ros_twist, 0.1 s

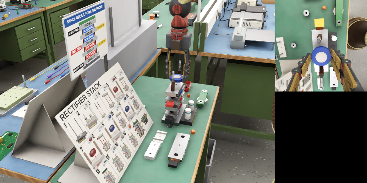R 536 -211 196, 0 0 -100, -94 34 0, 56. Camera 666 861 703, 3 -88 -48, -100 -2 -2

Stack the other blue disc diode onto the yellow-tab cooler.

twist: {linear: {x: 0.007, y: -0.001, z: -0.004}, angular: {x: 0.00, y: 0.00, z: 0.00}}
gripper: {position: 0.047}
